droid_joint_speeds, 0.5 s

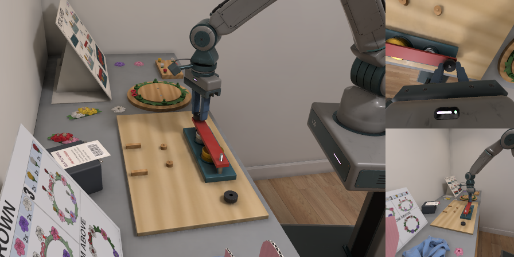R joints -29 34 -35 108 26 47 129, 545 18 84, -1 -1 -100, 52 -86 0, 30. Torso joints 477. Camera 639 969 586, -7 -86 -50, -100 4 7

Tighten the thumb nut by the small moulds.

[0.10, -0.03, 0.13, 0.00, -0.08, -0.03, -0.41, 0.62, 0.000]
